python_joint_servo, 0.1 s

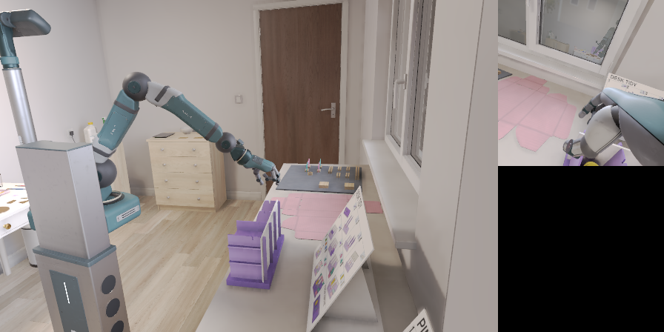R joints 62 25 108 0 34, 381 -528 236, 41 -5 -91, 3 -100 7, 31, tips 16 14 124, 15 79 125, 6 43 74. Torso joints 649. Base. Camera -795 -999 669, 87 41 -28, 41 -91 -5
arm.servo_j([1.076, 0.428, 1.891, 0.005, 0.593])
arm.gripper.move(0.031)
arm.move_thumb(0.016, 0.014, 0.124)
arm.move_index(0.015, 0.079, 0.125)
arm.move_middle(0.006, 0.043, 0.074)
torso.move(0.649)
base.move(0.000, 0.000, 0.000)

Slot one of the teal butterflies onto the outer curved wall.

arm.servo_j([1.075, 0.430, 1.890, 0.006, 0.593])
arm.gripper.move(0.032)
arm.move_thumb(0.016, 0.015, 0.124)
arm.move_index(0.015, 0.079, 0.126)
arm.move_middle(0.006, 0.043, 0.075)
base.move(0.053, 0.000, 0.009)
